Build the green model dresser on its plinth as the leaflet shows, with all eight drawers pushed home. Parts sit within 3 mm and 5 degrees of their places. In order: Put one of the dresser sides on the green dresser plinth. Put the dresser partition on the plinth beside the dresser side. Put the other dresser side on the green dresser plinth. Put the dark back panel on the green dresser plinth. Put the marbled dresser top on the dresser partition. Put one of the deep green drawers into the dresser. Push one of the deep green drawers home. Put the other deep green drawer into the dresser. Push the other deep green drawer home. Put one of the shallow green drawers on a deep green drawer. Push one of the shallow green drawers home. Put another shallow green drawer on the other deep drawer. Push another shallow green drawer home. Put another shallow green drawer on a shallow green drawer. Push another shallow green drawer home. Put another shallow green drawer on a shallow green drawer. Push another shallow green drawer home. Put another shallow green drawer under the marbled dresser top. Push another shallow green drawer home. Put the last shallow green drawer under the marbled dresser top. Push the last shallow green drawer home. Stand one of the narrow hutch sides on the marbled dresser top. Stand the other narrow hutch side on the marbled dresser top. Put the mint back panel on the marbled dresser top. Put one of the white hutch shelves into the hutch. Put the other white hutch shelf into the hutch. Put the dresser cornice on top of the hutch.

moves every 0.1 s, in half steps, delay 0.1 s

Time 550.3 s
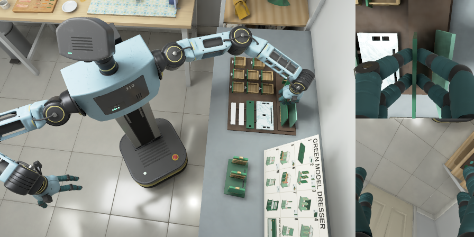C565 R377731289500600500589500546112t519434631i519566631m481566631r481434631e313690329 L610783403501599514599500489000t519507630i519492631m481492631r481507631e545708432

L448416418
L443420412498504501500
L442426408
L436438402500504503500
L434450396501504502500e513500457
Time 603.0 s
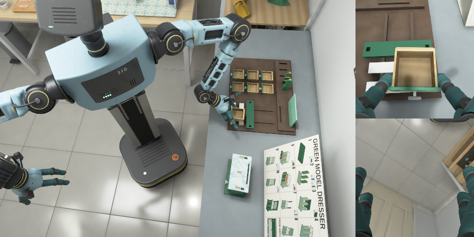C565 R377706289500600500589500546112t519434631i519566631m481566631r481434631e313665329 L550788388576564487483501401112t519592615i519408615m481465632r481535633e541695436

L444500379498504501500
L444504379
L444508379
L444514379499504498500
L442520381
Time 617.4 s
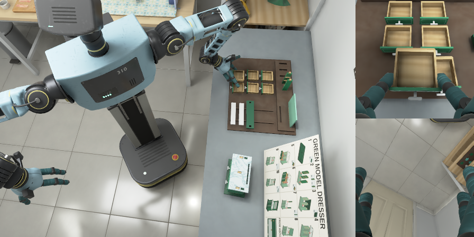C565 R377706289500600500589500546112t519434631i519566631m481566631r481434631e313665329 L557794448576564491488501401112t519592615i519408615m481466632r481536633e539687444

L464500370
L464500370499504498500
L463500371
L463498371500504500500
L463498371500504500500
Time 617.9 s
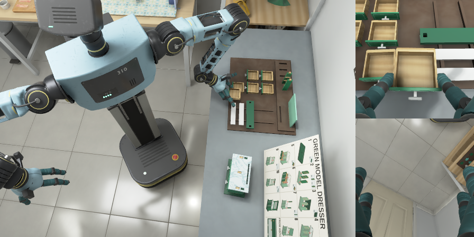C565 R377706289500600500589500546112t519434631i519566631m481566631r481434631e313665329 L549794420576564490486500401112t519592615i519408615m481466632r481536633e540690442

L463498371
L463500371499504498500
L463498371497504500500
L463498371e497558439
L463498371498504501500
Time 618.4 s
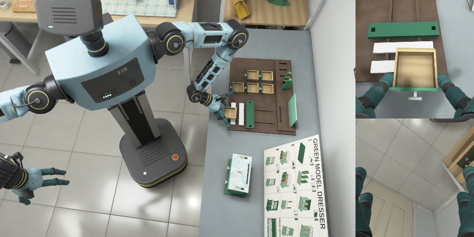C565 R377706289500600500589500546112t519434631i519566631m481566631r481434631e313665329 L542793392576564488484500401112t519592615i519408615m481466632r481536633e540702434

L463498371
L464500373500504500500
L463498374
L463498374498504501500
L461498372
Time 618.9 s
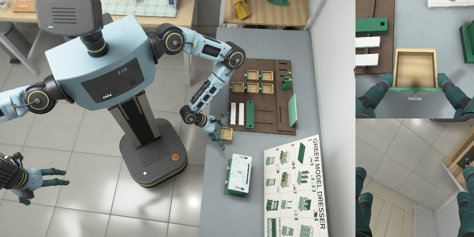C565 R377706289500600500589500546112t519434631i519566631m481566631r481434631e313665329 L534794365576564487482501402112t519592615i519408615m481466632r481536633e538714418

L463498371498504501500
L461498372
L464498373
L463498374497504500500
L464498375
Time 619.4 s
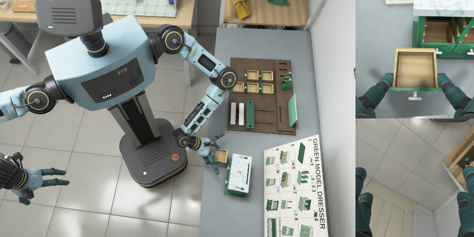C565 R377706289500600500589500546112t519434631i519566631m481566631r481434631e313665329 L526794337575564486481501402112t519592615i519408615m481466632r481536633e530723399

L468498377
L479502386
L500508418498502501500
L522512452
L527510482
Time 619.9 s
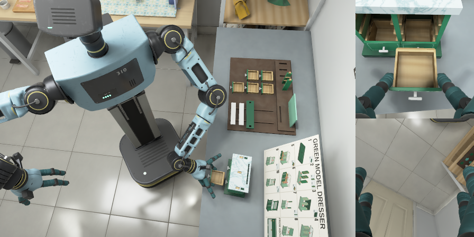C565 R377706288500600500589500546112t519434631i519566631m481566631r481434631e313665329 L522794313575564485480500402112t519592615i519408615m481466632r481536633e518726381

L519504497498502501500
hold
hold
hold
hold
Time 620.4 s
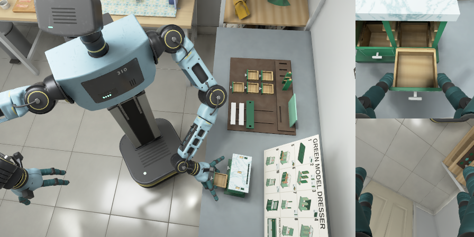C565 R377706289500600500589500546112t519434631i519566631m481566631r481434631e313665329 L524795312575564484479500402112t519592615i519408615m481466632r481536633e518726380

hold
L502500506
hold
L502500506
hold
hold
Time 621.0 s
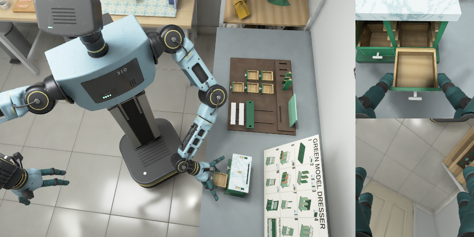C565 R377706289500600500589500546112t519434631i519566631m481566631r481434631e313665329 L525795312575564484479500402112t519592615i519408615m481466632r481536633e518726381

hold
L508498501
L516498500500498503500
L523498499
L523498499
L524500498500500500500
L526500496
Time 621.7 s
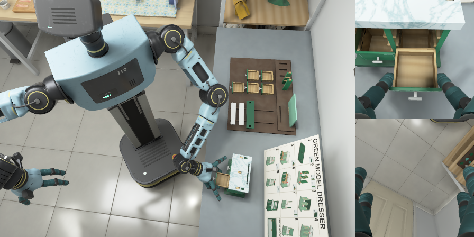C565 R377706289500600500589500546112t519434631i519566631m481566631r481434631e313665329 L528795312574565484480500402112t519592615i519408615m481466632r481536633e519725381

L530500495
L529498496
L523498499
hold
hold
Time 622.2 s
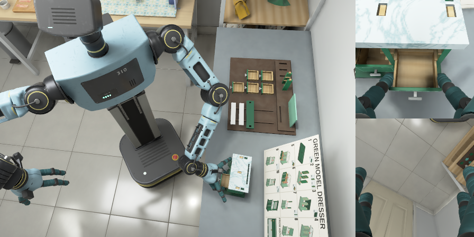C565 R377706289500600500589500546112t519434631i519566631m481566631r481434631e313665329 L533795311574565484480500402112t519592615i519408615m481466632r481536633e520724381

hold
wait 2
Lm500491500r500507500
Lm500483499r500512500
Lm500480499r500517499
Lm500489499r500508499
